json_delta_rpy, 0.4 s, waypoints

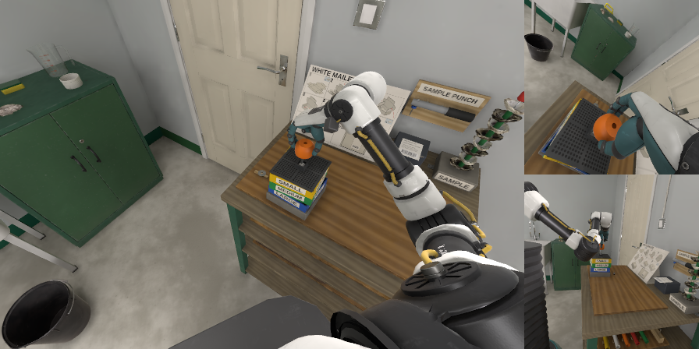R 469 -347 241, 1 -2 -100, 86 50 0, 47, tips 15 13 124, 24 75 125, 6 76 125, -10 43 56, -22 42 51. Base. Head -24 49. Camera 63 -37 694, 60 -26 -76, -41 -91 0

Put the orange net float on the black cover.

{"arm": {"position": {"x": -0.3, "y": -0.2, "z": -32.5}, "rotation": {"roll": -0.1, "pitch": 0.0, "yaw": 0.0}, "grip": 0.34, "thumb": {"thumb_x": -0.3, "thumb_y": 15.8, "thumb_z": -1.9}, "index": {"index_x": 0.0, "index_y": -7.0, "index_z": -1.0}, "middle": {"middle_x": 0.0, "middle_y": -8.1, "middle_z": -1.7}, "ring": {"ring_x": -0.3, "ring_y": -0.6, "ring_z": 0.2}, "little": {"little_x": 0.5, "little_y": -0.4, "little_z": 0.3}}, "base": {"forward": 0.1, "left": 0.1, "turn_left": 0.0}}
